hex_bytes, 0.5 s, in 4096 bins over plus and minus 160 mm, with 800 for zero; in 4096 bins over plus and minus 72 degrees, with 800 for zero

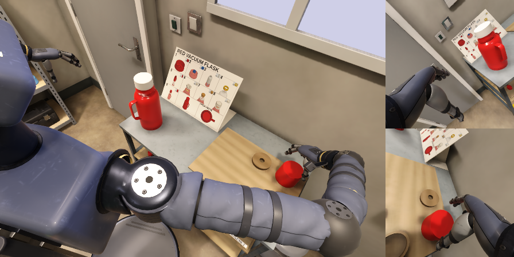R 438 691 386, -1 100 0, -18 0 98, 96, tips 15 -12 123, 24 106 124, 6 106 125, -10 40 66, -21 39 59. L -532 526 730, 19 97 17, -72 26 -65, 96, tips 15 12 123, 21 -106 124, 4 -106 125, -13 -107 122, -28 -104 102. Camera 817, 2 78 63, 100 -3 0

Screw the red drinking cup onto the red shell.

7D37DC876800800800000800800800800800800800800800800800800800800800800800800800800800000800800800800800800800800800800800800800800800
